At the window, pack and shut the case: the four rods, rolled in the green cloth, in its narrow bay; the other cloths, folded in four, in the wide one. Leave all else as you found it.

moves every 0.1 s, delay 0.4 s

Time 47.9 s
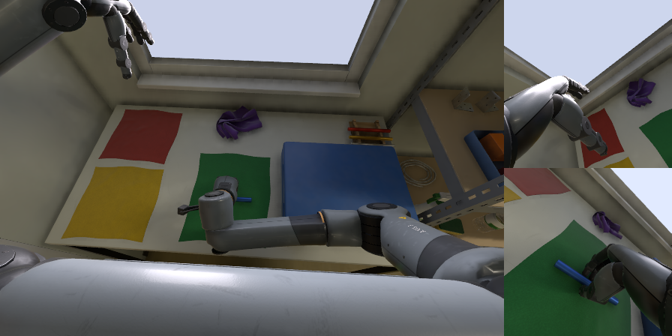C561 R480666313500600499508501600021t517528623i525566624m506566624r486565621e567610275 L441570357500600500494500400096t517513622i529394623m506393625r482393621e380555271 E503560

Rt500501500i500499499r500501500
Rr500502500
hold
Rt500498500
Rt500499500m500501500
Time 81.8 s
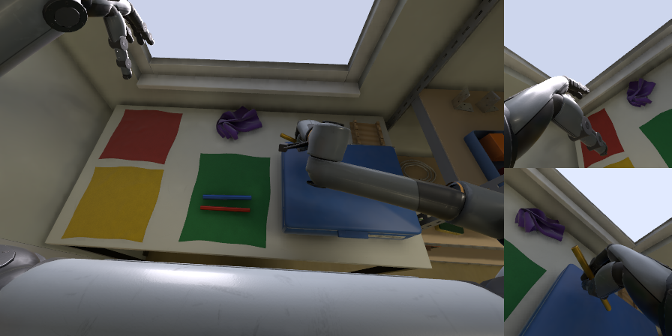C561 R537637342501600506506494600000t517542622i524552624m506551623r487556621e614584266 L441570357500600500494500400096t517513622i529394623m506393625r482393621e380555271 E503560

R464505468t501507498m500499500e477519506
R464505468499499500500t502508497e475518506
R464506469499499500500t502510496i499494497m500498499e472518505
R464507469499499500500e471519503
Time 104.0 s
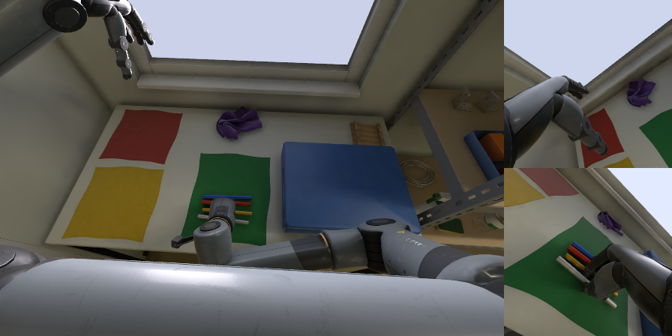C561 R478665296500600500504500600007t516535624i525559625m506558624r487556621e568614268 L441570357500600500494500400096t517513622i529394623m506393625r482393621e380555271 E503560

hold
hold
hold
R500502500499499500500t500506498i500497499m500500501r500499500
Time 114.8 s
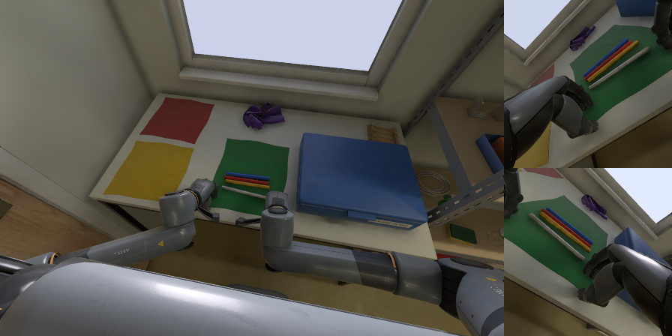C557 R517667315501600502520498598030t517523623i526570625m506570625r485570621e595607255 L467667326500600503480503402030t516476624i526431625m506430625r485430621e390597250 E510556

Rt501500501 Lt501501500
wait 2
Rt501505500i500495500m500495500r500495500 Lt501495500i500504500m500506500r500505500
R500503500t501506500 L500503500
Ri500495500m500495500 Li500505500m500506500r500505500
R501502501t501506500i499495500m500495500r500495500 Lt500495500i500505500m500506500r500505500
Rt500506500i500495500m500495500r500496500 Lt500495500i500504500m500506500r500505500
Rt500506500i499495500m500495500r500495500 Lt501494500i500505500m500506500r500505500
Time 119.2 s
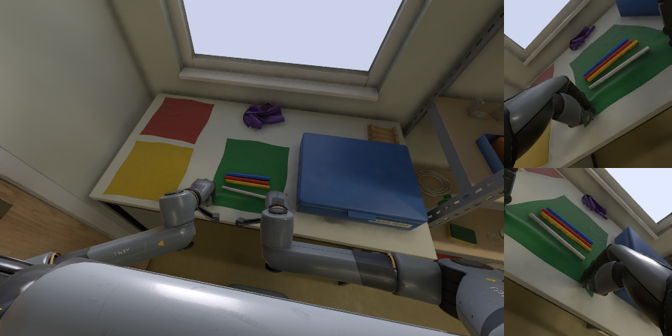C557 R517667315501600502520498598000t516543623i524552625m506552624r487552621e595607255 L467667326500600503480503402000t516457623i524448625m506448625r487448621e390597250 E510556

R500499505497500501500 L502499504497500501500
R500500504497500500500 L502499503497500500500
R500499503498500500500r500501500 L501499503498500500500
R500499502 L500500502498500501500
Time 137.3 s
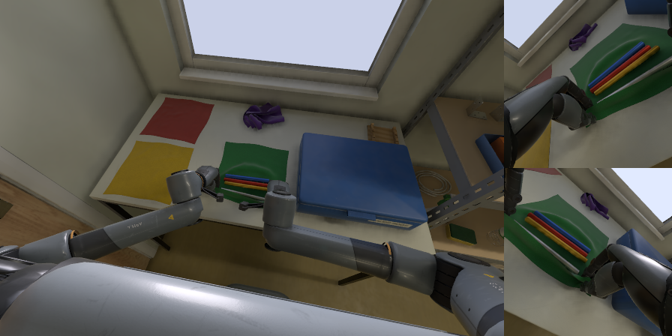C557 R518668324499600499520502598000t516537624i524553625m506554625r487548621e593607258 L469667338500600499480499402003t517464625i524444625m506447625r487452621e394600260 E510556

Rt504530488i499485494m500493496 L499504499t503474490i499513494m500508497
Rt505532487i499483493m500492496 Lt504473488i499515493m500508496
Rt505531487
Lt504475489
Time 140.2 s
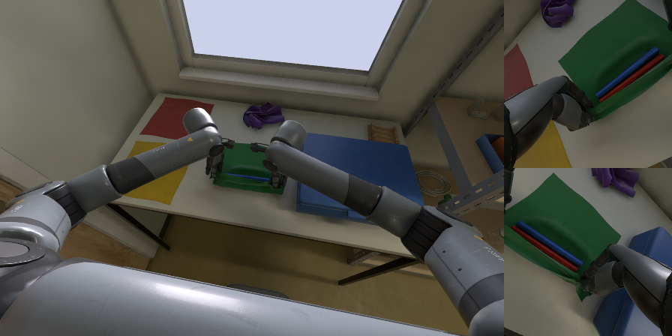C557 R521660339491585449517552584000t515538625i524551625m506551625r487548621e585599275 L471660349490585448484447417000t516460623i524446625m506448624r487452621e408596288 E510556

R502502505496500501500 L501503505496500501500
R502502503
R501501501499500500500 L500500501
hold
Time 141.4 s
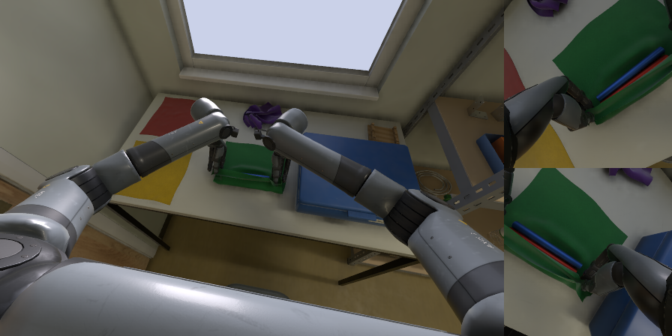C557 R522662343488576436515565575000t515538625i524551625m506551625r487548621e578596282 L472661354487576437486435425000t516460623i524446625m506448624r487452621e417595296 E510556

hold
hold
hold
hold
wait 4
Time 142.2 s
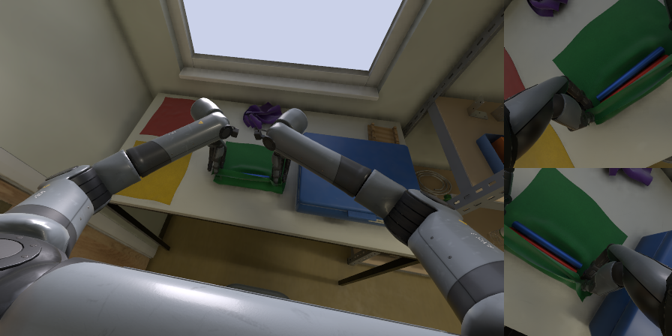C557 R522662343488576436515565575000t515538625i524551625m506551625r487548621e578596282 L472661354487576437486435425000t516460623i524446625m506448624r487452621e417595296 E510556

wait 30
R501500502 L500500501499500500500
R501501503499500500500 L500500503
R501501504498500500500 L501500504498501500500
R501500506498500500500 L501501505497501500500
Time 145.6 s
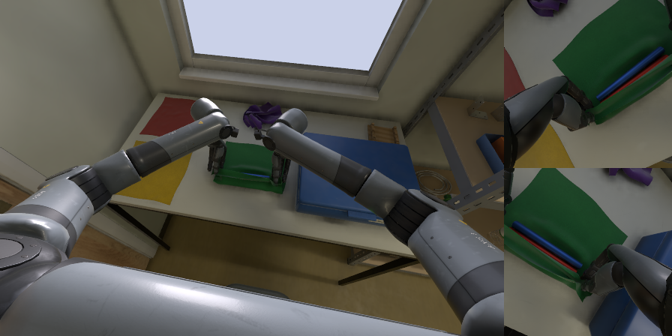C557 R522662343488576436515565575000t515538625i524551625m506551625r487548621e578596282 L472661354487576437486435425000t516460623i524446625m506448624r487452621e417595296 E510556

R501500507498500500500 L502501506497500500500
R502501507497500501500 L502500507497500500500
R502501507497500501500 L502500507497500501500
R501500506498500500500 L502500506
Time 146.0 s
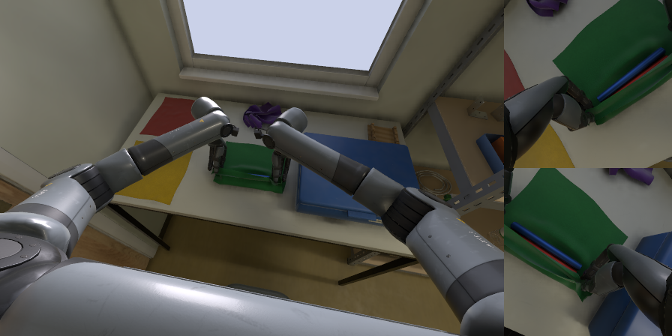C557 R523662344488575435515566574000t515538625i524551625m506551625r487548621e576595283 L472661355487575435485434426000t516460623i524446625m506448624r487452621e419595298 E510556

R500500504498500500500 L501501504499500500500
R500500503 L500500503499500500500
hold
hold
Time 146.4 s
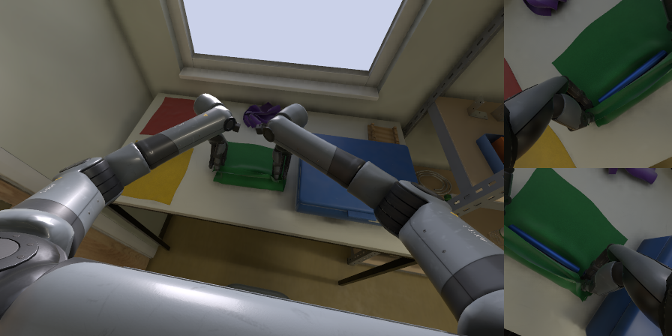C557 R523662347487573433514569571000t515538625i524551625m506551625r487548621e573593286 L472662357487572432486431429000t516460623i524446625m506448624r487452621e423594301 E510556

hold
L500500500
hold
Rt505528488i499485493m500493496r500501500 Lt504478491i499514494m500506497r500499500
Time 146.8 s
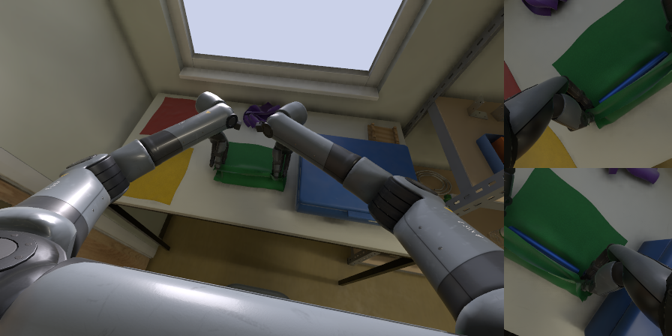C557 R523662349487571431514570570000t515538624i524551625m506551625r487548621e570592287 L473662359486571431486429431000t516460623i524446625m506447624r487452621e425594302 E510556

Rt503514494i500496498m500501498r499507501 Lt502490496i500505497m500499499r499493500
Rt502497498i501509499m500511499r498517502 Lt501506500i501492500m500490500r499488501
Rt501488500i501514500m500512500r499513500 Lt501512501i501488500m500487500r499486500
Rt501486500i501515499m500513501 Lt501515501i501488500m500488500
Ri501510500m500507501r499505499 Lt500510501m500494500r499492499
Rt500496500i500503500 Lt500504500i500498500
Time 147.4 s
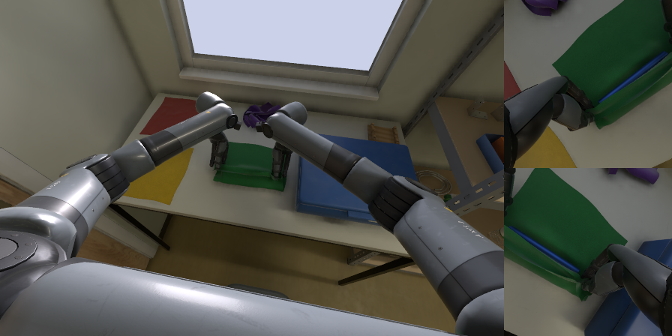C557 R523662349487571431514570570000t516540624i524553625m506553624r487552621e570592287 L473662359486571431486429431000t516460623i524445625m506446624r487449621e425594302 E510556

hold
Rt500501500i500499500 Lt500499500
hold
hold
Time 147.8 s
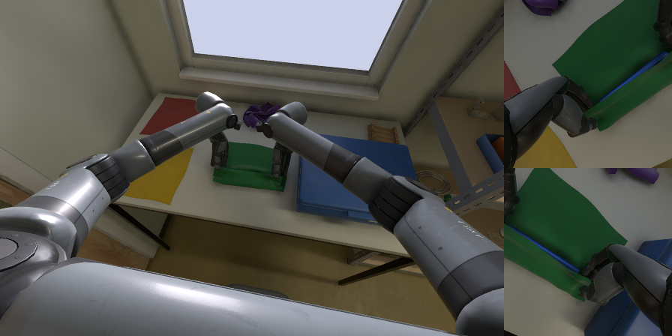C557 R523662349487571431514570570023t517527623i525567624m506566625r486564621e570592287 L473662359486571431486429431023t517473623i525433625m506434624r486436621e425594302 E510556

hold
R500497502t500495500i500505500m500505500r499506500 L501498502t500506500i501495500m500495500r500494500
R501495504t500489500i501511500m500511500r499510500 L501495504t500511500i501489500m500489500r499489500
R501492506501500500500t500484500i501515500m500516500r499511500 L501491506501500500500t500516500i501484500m500485500r499485500
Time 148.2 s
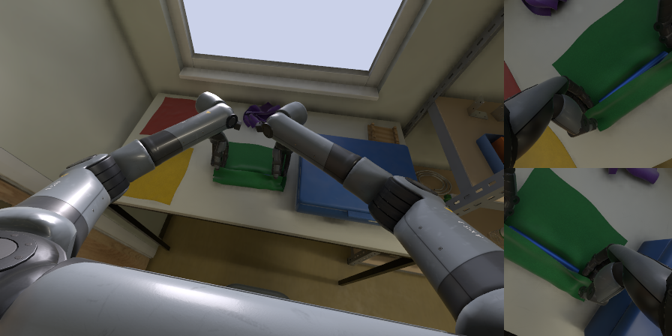C557 R523662349487571431514570570022t517527623i525566625m506566625r486566621e570592287 L473662359486571431486429431022t517473623i525434625m506434624r486434621e425594302 E510556

R501489507502500500500t500482500i502517500m500517500r499516500 L502488507502500499500t500518500i502482500m500483500r498483500
R501484507504500500500t500482500i502517500m500517500r498518500 L502485507504500499500t500518500i502483500m500483500r499484500e494493502
R500483505506500500500 L502483504506500499500r499488500
R498484500508501501500 L503484499508498497500
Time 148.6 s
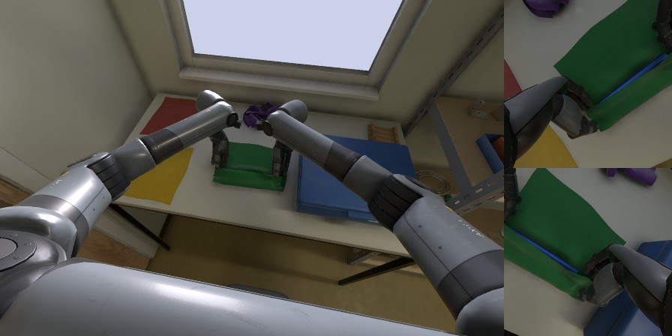C557 R523661350487571431514570570036t517521623i526573625m506573625r485573621e570591287 L473660360486571431486429431036t517479624i526427625m506426624r485426621e426593303 E510556

R495487496509502502500 L504488494508497495500
R494490493510503502500 L503490492508497494500
R493492493510503502500 L503492491508496494500
R493494492510502502500 L504494490508496494500
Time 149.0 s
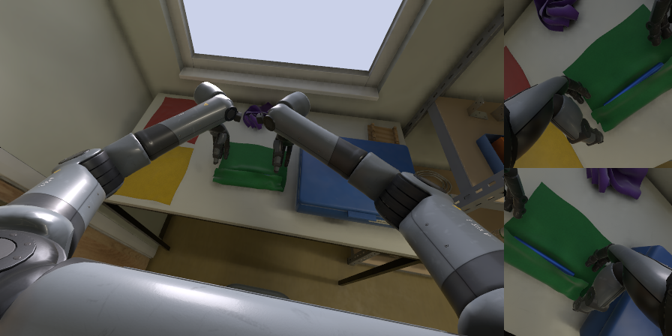C557 R523655353487576436514565575074t517502624i528592625m506592625r483591622e573590287 L474654363488576436485435426074t517498624i528408625m506408624r483408621e423591303 E510556

R492496490510502503500 L505496489508497494500
R491498488510502503500 L504498486509497494500
R490499485510501502500 L504499483509497494500
R490500483509501501500e511508485 L504500480508497495500
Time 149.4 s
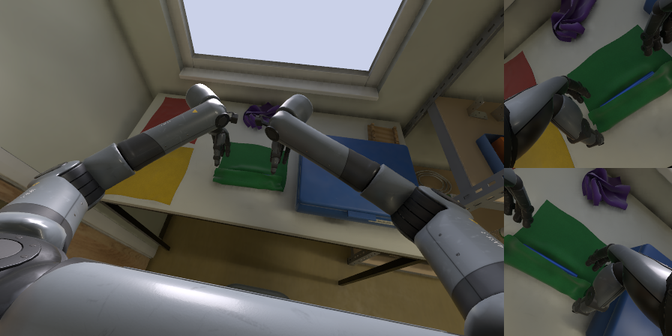C557 R520651351482584449516553583076t517500623i528593625m506593625r483592621e580594282 L476650360498584446484446417076t517500624i528407625m506407624r483407621e415593297 E510556

R490502482508501501500e510507486 L503501480507498496500
R491503483507501502500 L502503480506499496500
R491504482506501502500 L502504480506500496500
R492504482506501501500 L502505480505500497500
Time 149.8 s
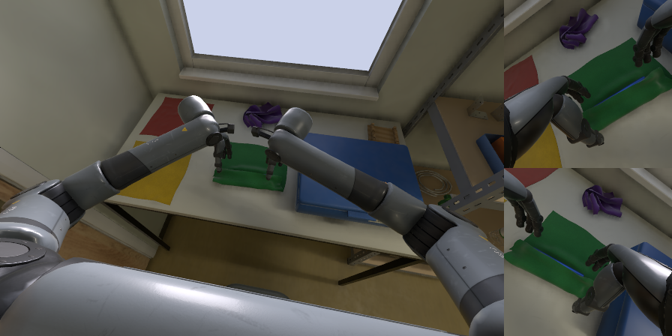C557 R516650345478590463516540590076t517500623i528593625m506593625r483592621e586598275 L478650354508590458484459410076t517500624i528407625m506407624r483407621e407595288 E510556

R492505482505500500500 L502505480504500498500
R493506485504500500500 L502505482504500498500
R494506487503500500500 L501505485503500498500
R496504490502500500500 L500505489502500499500
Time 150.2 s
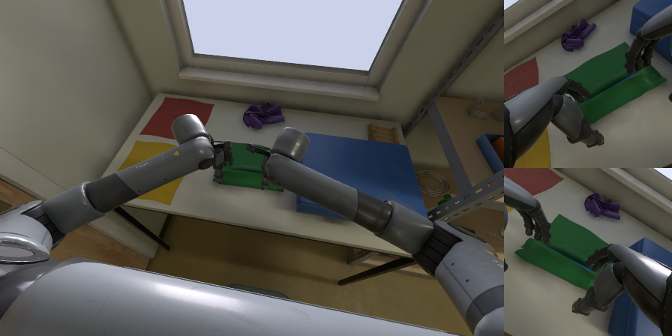C557 R512652338476593474517531594076t517500623i528593625m506593625r483592621e589602269 L479651345513593467483469406076t517500624i528407625m506407624r483407621e401597278 E510556

R497503493 L500503492
R499502497
hold
hold
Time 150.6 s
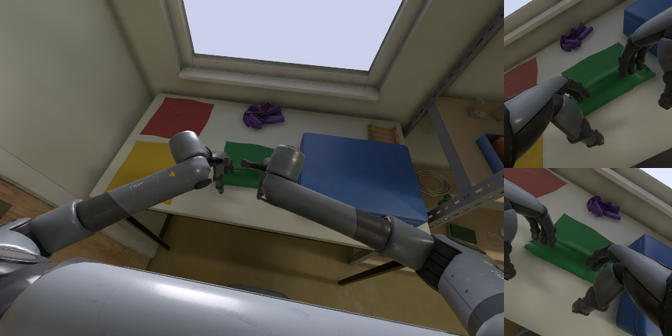C557 R509654332476595479517525595076t517500623i528593625m506593625r483592621e590605264 L480653338516595472482475405076t517500624i528407625m506407624r483407621e398599271 E510556

R500501499501500500500 L500501499
R500501498 L500502498
R500502497 L500503497
R500504497 L500504497
R499506497500501501500 L500505497
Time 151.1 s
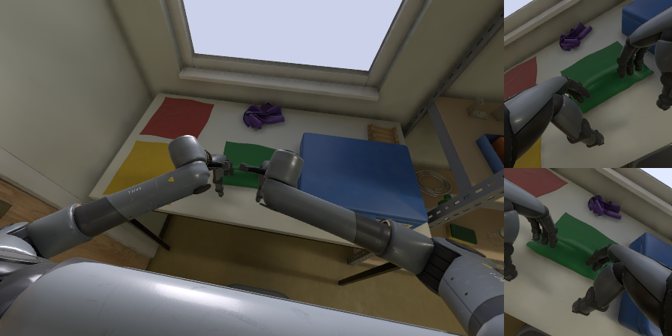C557 R509654331476595480517525595076t517500623i528593625m506593625r483592621e590606263 L480654337516595473482475405076t517500624i528407625m506407624r483407621e397599269 E510556

R499506497 L500506498
R500506498 L500506499
R500506500 L500506499
R500506501 L500506500
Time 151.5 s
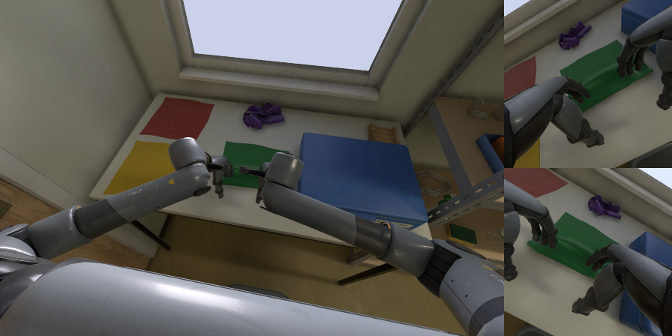C557 R509655330476595481517524596076t517500623i528593625m506593625r483592621e590606262 L480655336516595473482475405076t517500624i528407625m506407624r483407621e397599268 E510556

R501506502 L500506502e501500502
R501504504 L501504505e501499504
R501502506 L501501507
R501500507 L501500507
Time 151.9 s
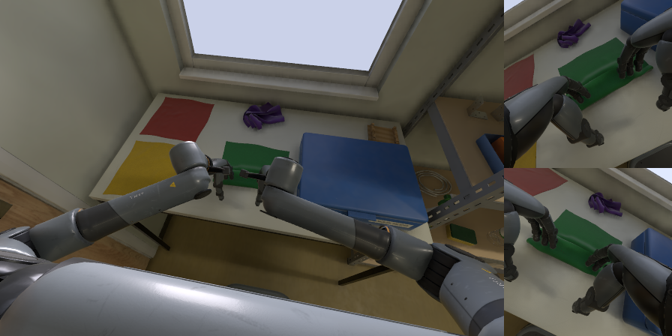C557 R508658329475595481518524595076t517500623i528593625m506593625r483592621e590607261 L480658335516595472482475405076t517500624i528407625m506407624r483407621e397600267 E510556

R501499507 L501500506
R501499507 L502500506
R501500507 L502500507
R501500506 L501500507
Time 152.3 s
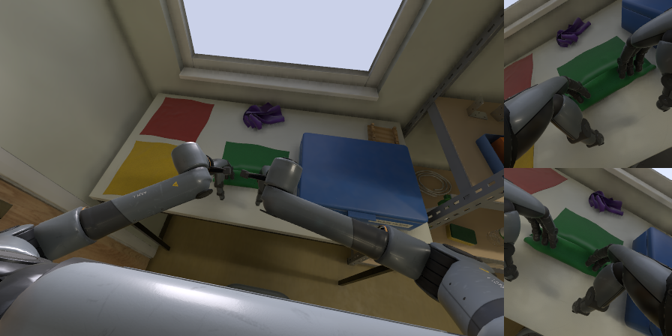C557 R509660331475595481518524595076t517500623i528593625m506593625r483592621e590607261 L480659337516595472482475405076t517500624i528407625m506407624r483407621e398600269 E510556

R501500506 L501500506
R502500507e501496506 L501499506
R502499507 L501499507
R502499507 L501499507
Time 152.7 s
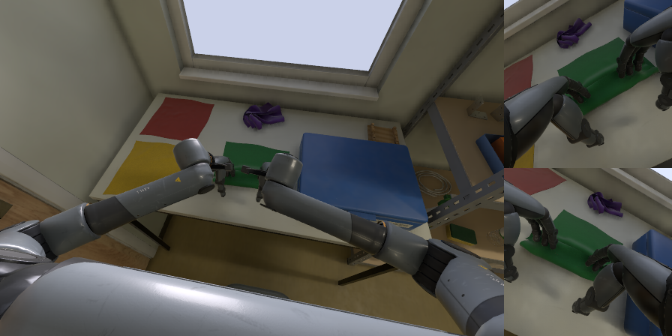C557 R509660334475595481518524595076t517500623i528593625m506593625r483592621e589607263 L481659340516595472482475405076t517500624i528407625m506407624r483407621e400600271 E510556

R501499506 L501500506
R501499506 L501500506
R501500507 L501499507
R501500507 L502500507
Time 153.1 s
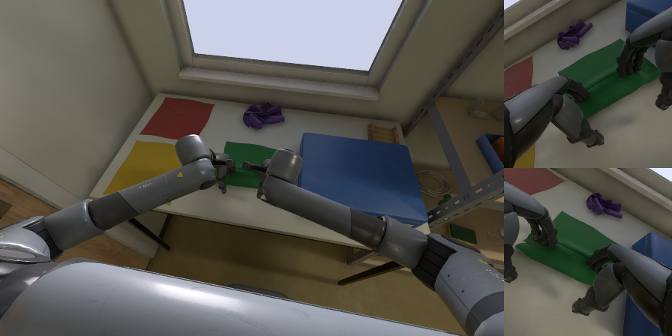C557 R510660337475595481518524595076t517500623i528593625m506593625r483592621e589605265 L481659343516595472482475405076t517500624i528407625m506407624r483407621e401601272 E510556

R501500507 L502500507
R502500507 L501500506
R502500506 L501500506
R501500505 L501501506
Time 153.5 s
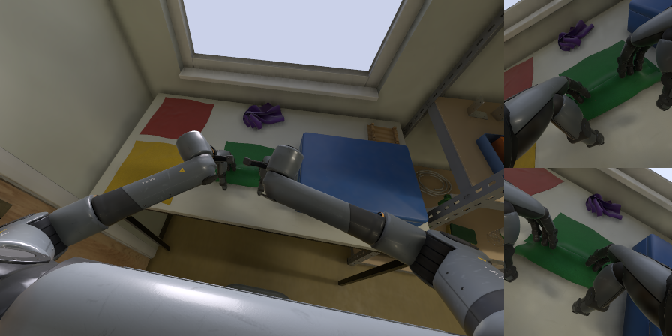C557 R510660340475595481518524595076t517500623i528593625m506593625r483592621e588605266 L482659346516595472482475405076t517500624i528407625m506407624r483407621e402601274 E510556

R500500505 L501501505
R500500504 L501501504
R500500503
L500500501
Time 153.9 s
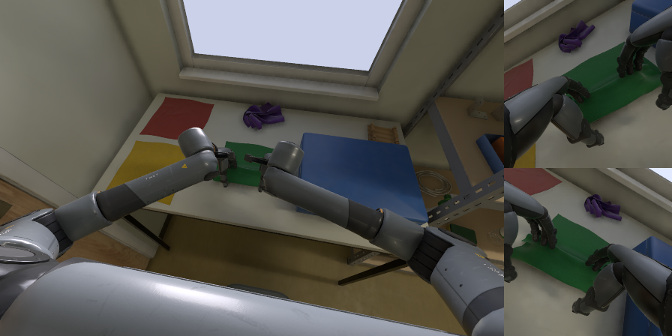C557 R511660342475595481518524595076t517500623i528593625m506593625r483592621e587604267 L482659349516595472482475405076t517500624i528407625m506407624r483407621e404601276 E510556

hold
hold
hold
hold
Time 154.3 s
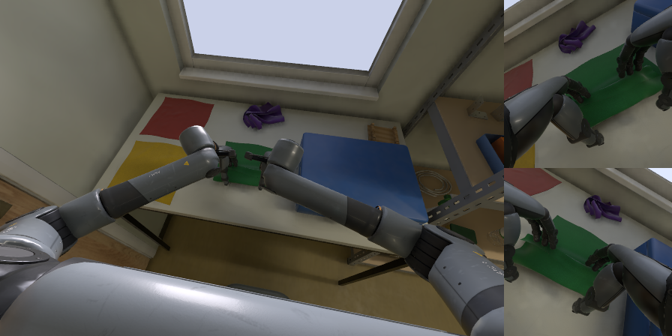C557 R511660344475595481518524595076t517500623i528593625m506593625r483592621e587604268 L483660350516595472482475405076t517500624i528407625m506407624r483407621e405601277 E510556

R501498499 L500498500
R501496499 L500495499501499500500
R500493497500499499500 L500492499
R499491495 L499491498
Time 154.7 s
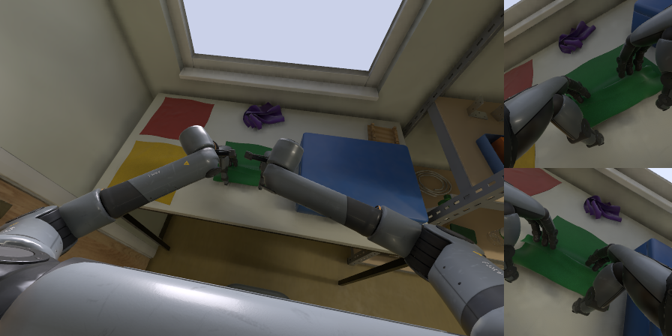C557 R511660344475595481518524595076t517500623i528593625m506593625r483592621e587604268 L483660351516595472482475405076t517500624i528407625m506407624r483407621e405601277 E510556

R498493491 L498492494
R498496487 L498494490
R498498485 L498497487
R498499485 L498499486
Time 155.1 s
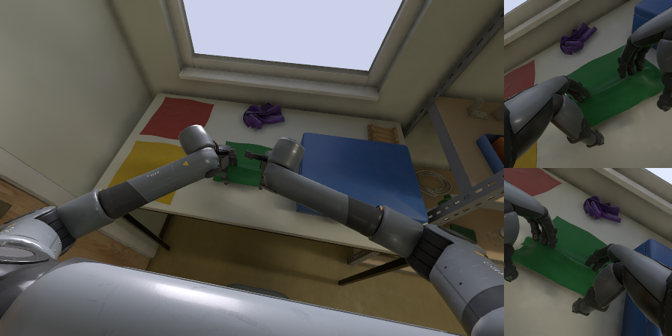C557 R511658344475595481517524596076t517500623i528593625m506593625r483592621e587604268 L483658350516595473483476404076t517500624i528407625m506407624r483407621e404601277 E510556

R497502487 L498502488
R498505490 L499505492
R499506493 L499506495
R499505496 L499505497
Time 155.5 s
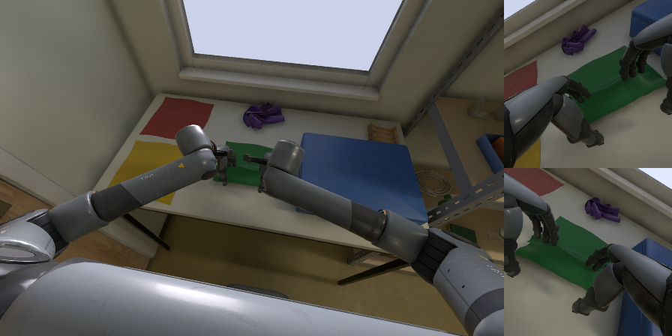C557 R511656340476595481517524596076t517500623i528593625m506593625r483592621e589604266 L482655347516595474483476404076t517500624i528407625m506407624r483407621e402600275 E510556

L500502498
hold
R500500500
hold
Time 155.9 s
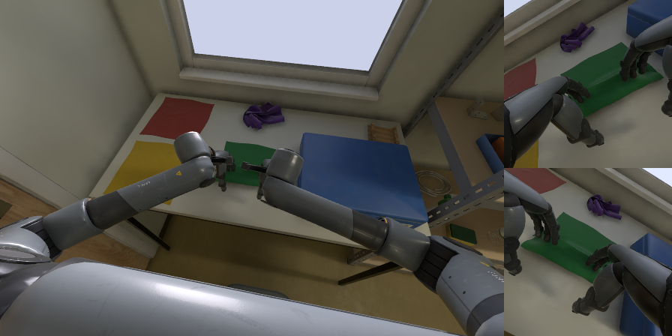C557 R510658334476595481517524596076t517500623i528593625m506593625r483592621e589606263 L481657343516595473483476404076t517500624i528407625m506407624r483407621e400600272 E510556

hold
R500501500 L500501500
R500502500 L500502500
R500503500 L500503501
R500504501e501498502 L500504501500501500500
R501504503 L500503503
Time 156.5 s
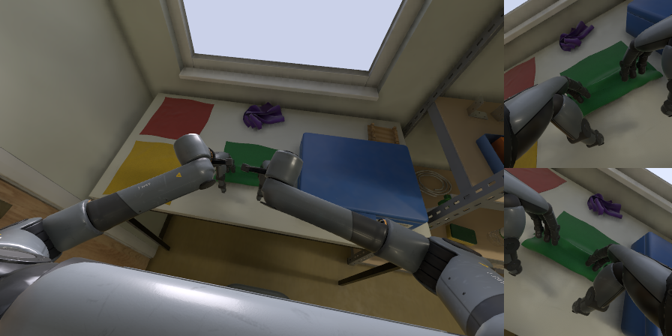C557 R509658334476595481517524596076t517500623i528593625m506593625r483592621e589606263 L481657342516595473483476404076t517500624i528407625m506407624r483407621e400601272 E510556

R502502505 L500502504
R501500506499500501500 L501501505
R501499507 L501500506
R501500507 L501500506
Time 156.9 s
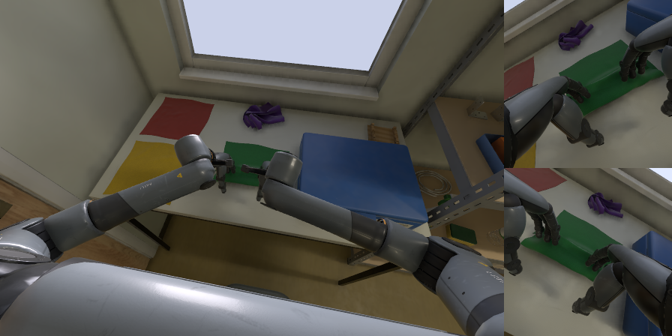C557 R510660334476595481517524596076t517500623i528593625m506593625r483592621e589606264 L481659343516595473482476405076t517500624i528407625m506407624r483407621e401601272 E510556

R501500507 L501500506
R501499506 L502500506
R501499506 L501500506
R502500507 L501501505
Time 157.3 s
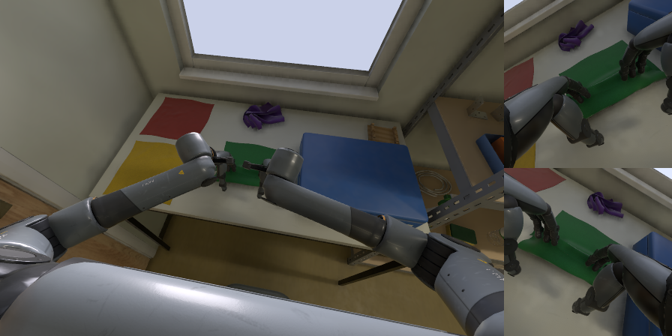C557 R510660337475595480517525595076t517500623i528593625m506593625r483592621e589605265 L481659345516595473482476405076t517500624i528407625m506407624r483407621e402601273 E510556

R502501507 L501501505
R501501506 L501502506
R501501506 L501502506m500499501
R501502507 L501503505
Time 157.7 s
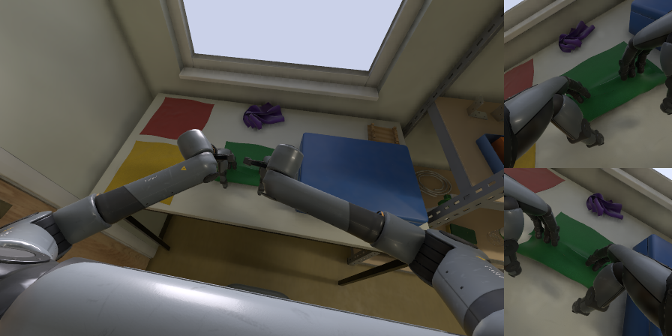C557 R510660340475595480517525595076t517500623i528593625m506593625r483592621e588605266 L482659348516595473482476405076t517500624i528407625m506407624r483407621e403601275 E510556

R501503507 L501503505
R501503506 L501502506
R501502506m500502500 L501502506
R502503506 L501502506
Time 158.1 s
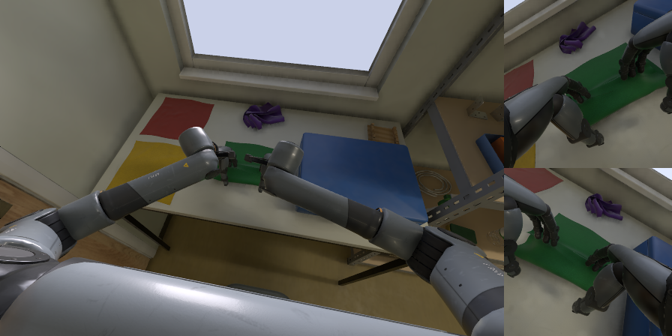C557 R511660343475595480517525595076t517500623i528593625m506592625r483592621e587604268 L482660350516595473482476404076t517500624i528407625m506407625r483407621e404602277 E510556

R501502507 L501501506e501497506
R501501506m500499500 L501501505
R501500506m500499500 L501501506
R501501506 L501501506
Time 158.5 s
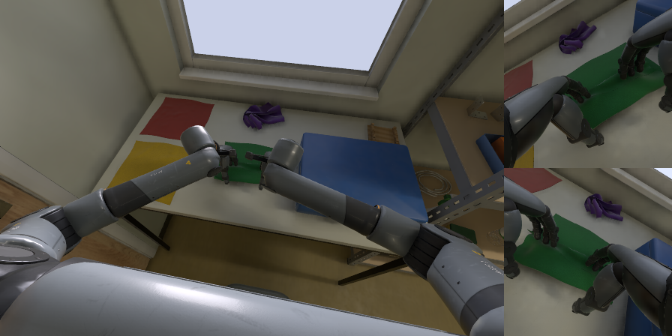C557 R512662346475595480517525595076t517500623i528593625m506593625r483592621e586604269 L483661353516595473482476405077t517500624i528407625m506406625r483407621e406602278 E510556

R501501507 L501501506
R501501507 L501501506
R501500507 L501500506
R502500506 L501500505
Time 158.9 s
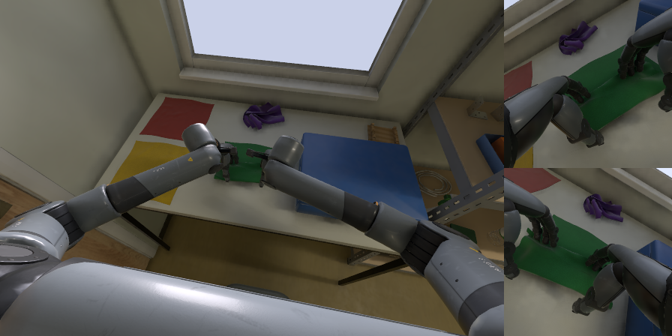C557 R512662348475595480517525595076t517500623i528593625m506593625r483592621e585603270 L483661355516595473482476405077t517500624i528407625m506406625r483407621e407601280 E510556

R501500505 L501500504
R501500503 L500500503
R501500502 L500500502
R500500502
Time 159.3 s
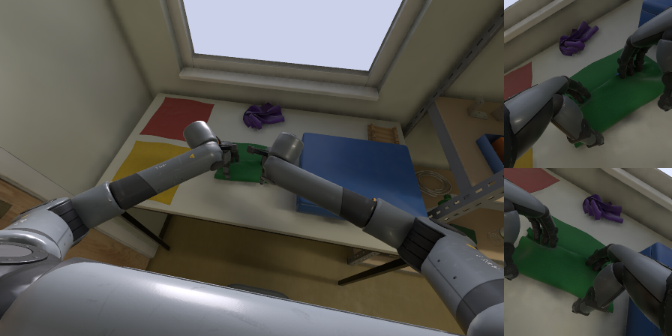C557 R513663351475595480517525595076t517500623i528593625m506593625r483592621e584603272 L484662358516595473482476405077t517500624i528407625m506406625r483407621e408601282 E510556

R500500501
hold
hold
hold
